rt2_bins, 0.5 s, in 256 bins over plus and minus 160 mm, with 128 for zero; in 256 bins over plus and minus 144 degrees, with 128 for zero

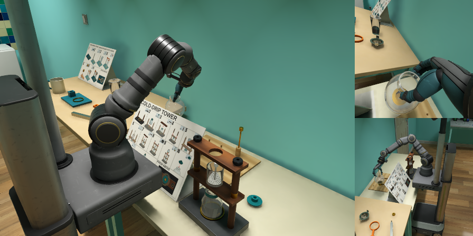R 511 222 272, -25 30 -92, 76 65 0, 46, tips 13 9 105, 18 67 105, 4 67 105. Base. Camera -220 -625 708, 59 68 -44, 75 -66 -1

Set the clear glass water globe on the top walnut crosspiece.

0 108 89 210 128 128 124 156 128 128 128 128 128 128 128 128 128 128 128 128
